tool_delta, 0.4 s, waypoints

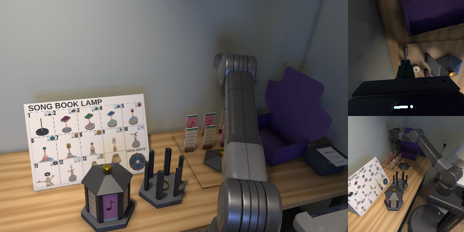R 301 695 1244, -1 100 3, 32 4 -95, 2. Base. Camera 1633, 4 52 86, 100 -8 0

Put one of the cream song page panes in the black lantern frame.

R483505370499500554502 B500500500
